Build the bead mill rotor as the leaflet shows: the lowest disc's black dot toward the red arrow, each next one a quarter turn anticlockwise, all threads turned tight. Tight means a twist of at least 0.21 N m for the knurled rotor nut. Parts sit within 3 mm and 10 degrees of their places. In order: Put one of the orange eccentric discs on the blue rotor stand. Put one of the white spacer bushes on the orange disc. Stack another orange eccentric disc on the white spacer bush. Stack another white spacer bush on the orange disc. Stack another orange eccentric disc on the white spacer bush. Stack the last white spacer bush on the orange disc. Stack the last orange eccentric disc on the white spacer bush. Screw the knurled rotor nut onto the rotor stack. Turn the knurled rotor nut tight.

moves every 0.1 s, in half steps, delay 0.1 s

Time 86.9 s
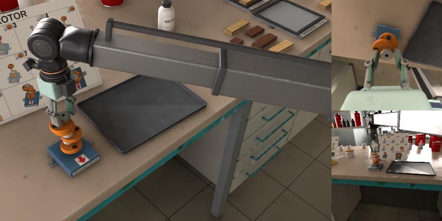C543 R445673426500600500553500585041e470620424

hold
R500500500500500500479
hold
hold
hold
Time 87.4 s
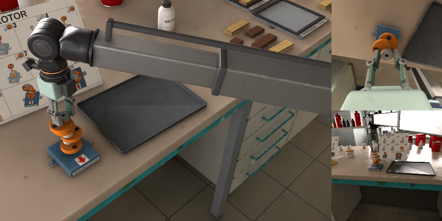C543 R445673426500600500552500585030e470620424

R500502500500508500500
R500502500500546500500
R500502500500590500500
R500502500500622500500
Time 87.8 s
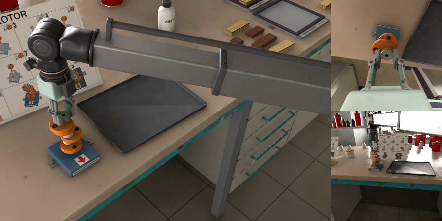C543 R445673426500600500559500581029e470620424

R500502500500634500500
R500502500500636500500
R502502501500636500500
R502502501500636500500
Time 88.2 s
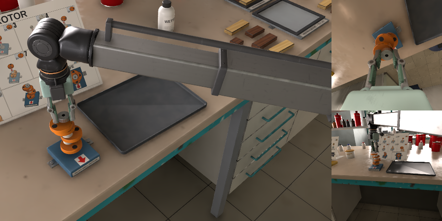C543 R445673426500600500599500516029e470620424

R502502501500636500500
R502502501500636500500
R502502501500636500500
R503502499500636500500
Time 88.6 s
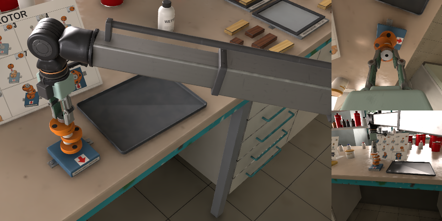C543 R445673426500600500578500438029e470620424

R504502501500636500500
R504502501500636500500
R504502501500636500500
R503502499500636500500
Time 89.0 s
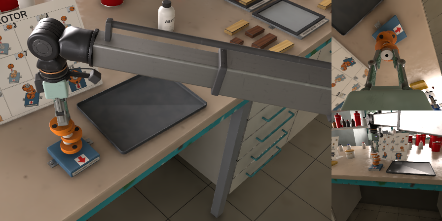C543 R445673426500600500506500400029e470620424

R504502498500636500500
R504502498500636500500
R504502498500636500500
R504502498500636500500
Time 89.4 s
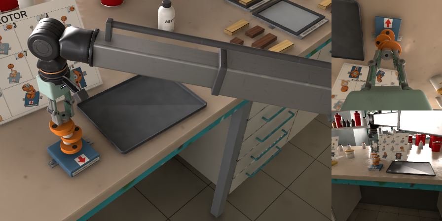C543 R445673426500600500430500429029e470620424

R504502498498636499500
R502502497500636500500
R502502497500636500500
R502502497500636500500
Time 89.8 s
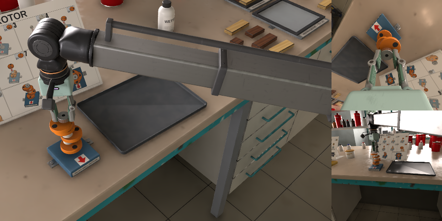C543 R445673426500600500400500494029e470620424

R502502497500636500500
R499502497500636500500
R499502497500628500500
R499502497500590500500
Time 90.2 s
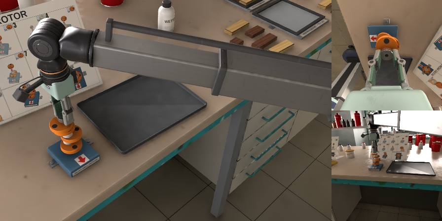C543 R445673426500600500436500577029e470620424

R499502497500546500500
hold
hold
hold
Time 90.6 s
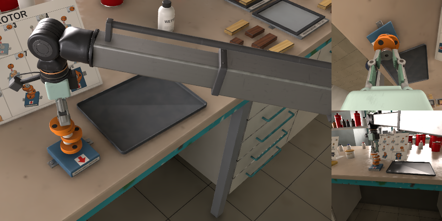C543 R445673426500600500472500596029e470620424

R499502497500498500512
hold
hold
hold
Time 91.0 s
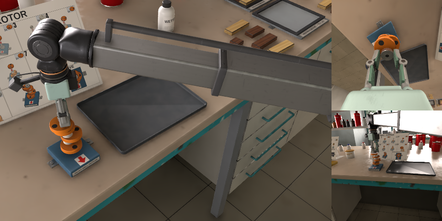C543 R445674426500600500471500596041e470620423

R501498503499492502500
R499498502500454500500
R500500500500410500500
R500500500500378500500
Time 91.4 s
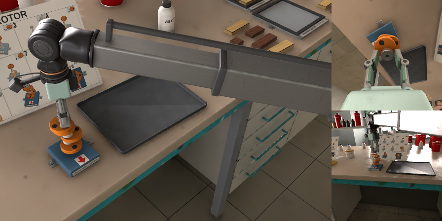C543 R445674426500600500464500593041e470620424

R500500500500368500500
R500500500500364500500
R500500500500364500500
R500500500500364500500
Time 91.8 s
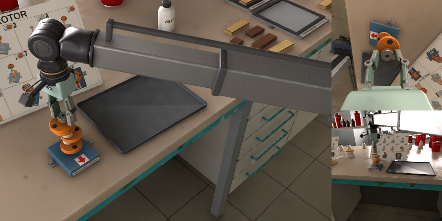C543 R445674426500600500409500541041e470620423

R500500500500364500500
R500500500500364500500
R500500500500364500500
R500500500500364500500
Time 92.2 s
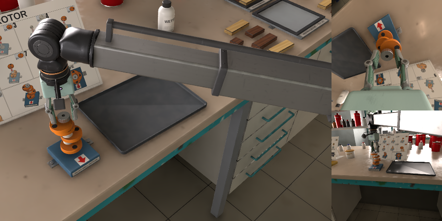C543 R445674426500600500408500460041e470620423

R500500500500364500500
R500500500500364500500
R500500500501364498500
R500500500501364498500
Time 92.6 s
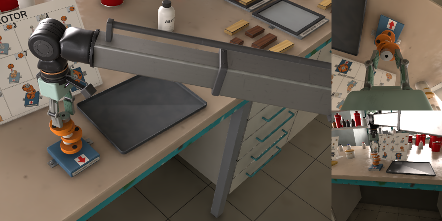C543 R445674426500600500469500405041e470620424

R500500500500364500500
R500500500500364500500
R500500500500364500500
R500500500500364500500
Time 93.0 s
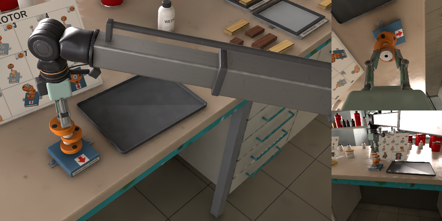C543 R445674426500600500550500413041e470620424

R500500500500364500500
R500500500500364500500
R500500500500364500500
R500500500500364500500
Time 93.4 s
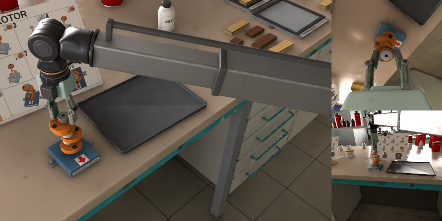C543 R445674426500600500595500469041e470620424

R500500500500364500500
R500500500500364500500
R500500500500372500500
R500500500500412500500
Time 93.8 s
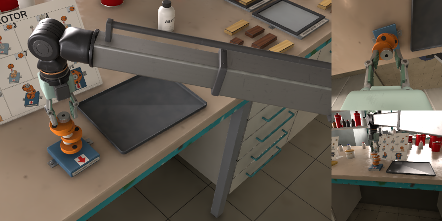C543 R445674426500600500581500558041e470620424

R500500500500456500500
hold
hold
R500500500500500500500
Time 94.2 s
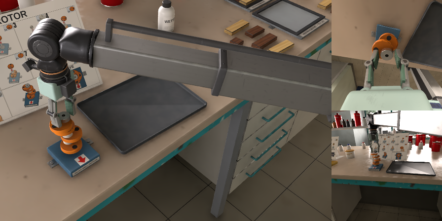C543 R445674426500600500553500585041e470620423

hold
R500500500500500500479
hold
hold
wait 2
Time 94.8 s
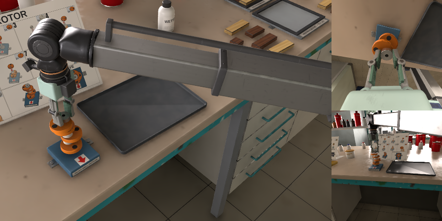C543 R445674426500600500552500585030e470620424

hold
R500500500500508500500
R500500500500546500500
R500500500500590500500
R500502500500622500500
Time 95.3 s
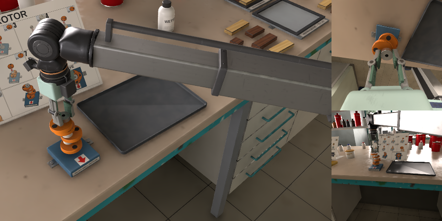C543 R445674426500600500555500583029e470620424

R500502500500634500500
R500500500500636500500
R502500501500636500500
R502500501500636500500
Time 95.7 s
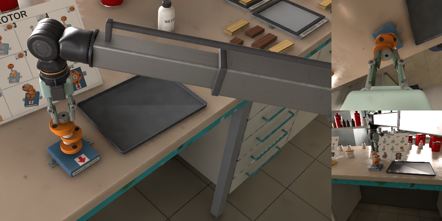C543 R445674426500600500599500516029e469620424

R502500501500636500500
R503500499500636500500
R503500499500636500500
R503500499500636500500
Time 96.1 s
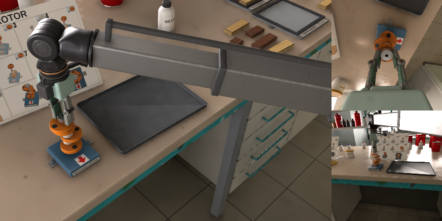C543 R445674426500600500578500438029e469620424

R503500499500636500500
R503502499500636500500
R503502499500636500500
R503502499500636500500
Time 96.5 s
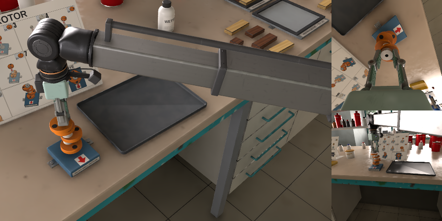C543 R445674426500600500506500400029e470620424

R504502498500636500500
R504500498500636500500
R504500498500636500500
R504500498500636500500
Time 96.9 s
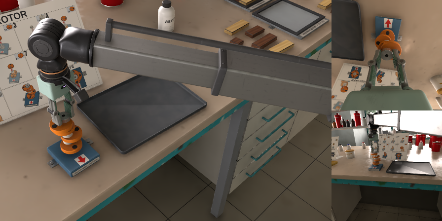C543 R445674426500600500430500429029e470620424

R504500498500636500500
R502500497500636500500
R502500497500636500500
R502500497500636500500
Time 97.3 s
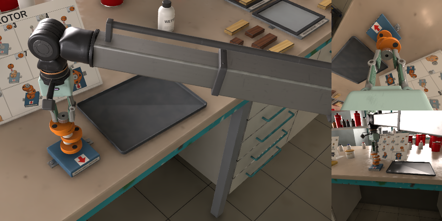C543 R445674426500600500400500504029e470620424

R502500497500636500500
R501502498500636500500
R501502498500628500500
R499500497500590500500
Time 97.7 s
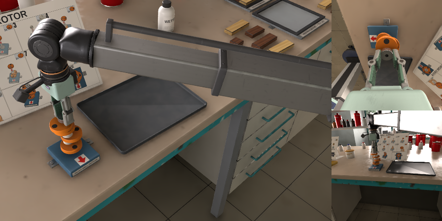C543 R445674426500600500436500577029e470620424

hold
hold
R501500498500502500500
hold
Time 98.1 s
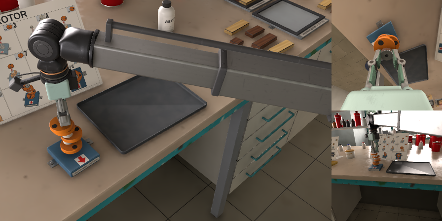C543 R445674426500600500471500596029e470620424

R501500498500500500512
hold
hold
hold
hold
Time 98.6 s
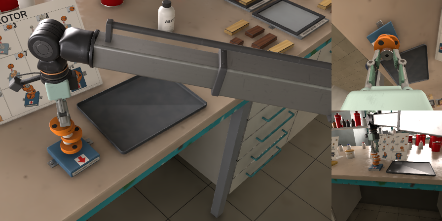C543 R445674426500600500471500596040e470620423

hold
R499500502500492500500
R499500502500454500500
R500500500500410500500
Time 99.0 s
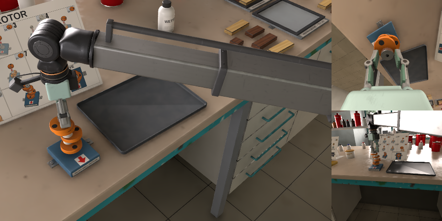C543 R445674426500600500468500595041e470620423

R500500500500378500500
R500500500500366500500
R500500500500364500500
R500500500500364500500
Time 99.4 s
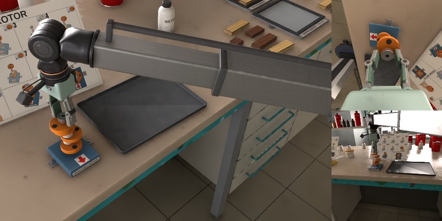C543 R445674426500600500413500550041e470620423

R500500500500364500500
R500500500498364499500
R500500500500364500500
R500500500500364500500
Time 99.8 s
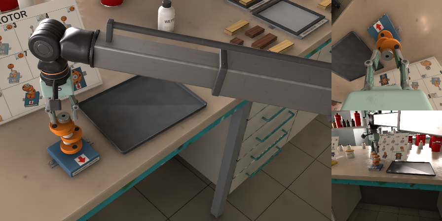C543 R445674426500600500405500469041e470620424

R500500500500364500500
R500500500501364498500
R500500500500364500500
R500500500500364500500
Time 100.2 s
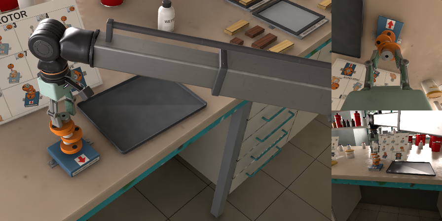C543 R445674426500600500459500409041e470620424

R500500500500364500500
R500500500500364500500
R500500500500364500500
R500500500500364500500
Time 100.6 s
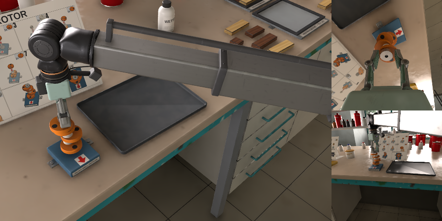C543 R445674426500600500531500405041e470620424

R500500500500364500500
R500500500500364500500
R500500500500364500500
R500500500500364500500
